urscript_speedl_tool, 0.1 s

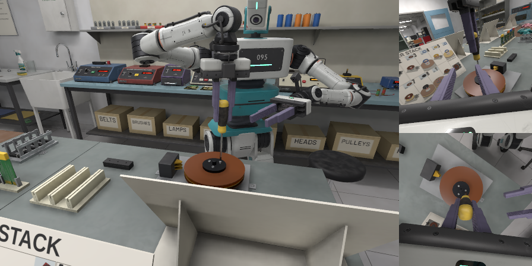R 67 231 626, -1 100 0, 99 1 16, 29. L 191 254 655, -82 16 -55, -54 9 84, 52. Base. Camera 463, 0 41 91, 100 1 0

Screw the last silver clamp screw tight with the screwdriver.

speedl(in_tool([0.003, 0.006, -0.007, 0.01, -0.06, -2.27]), a=5) # right
rq_move(217) # right
speedl(in_tool([0.000, 0.000, 0.000, 0.00, 0.00, 0.00]), a=5) # left
rq_move(152) # left
set_base([0.000, 0.000, 0.00])
